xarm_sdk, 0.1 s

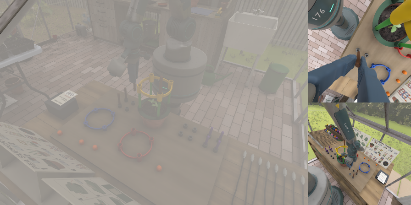R 383 -16 1012, 0 0 -100, 89 46 0, 11. Base. Camera 885 570 1533, -57 -49 -66, -68 73 4
arm.set_servo_cartesian([383.0, -16.4, 1012.4, 179.9, 0.1, 117.7])
arm.set_gripper_position(99)
base.move(0.0, 0.0, 0.0)

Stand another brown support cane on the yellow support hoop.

arm.set_servo_cartesian([372.9, 4.9, 1057.4, 180.1, -0.2, 117.7])
arm.set_gripper_position(0)
base.move(0.1, 0.3, 0.0)
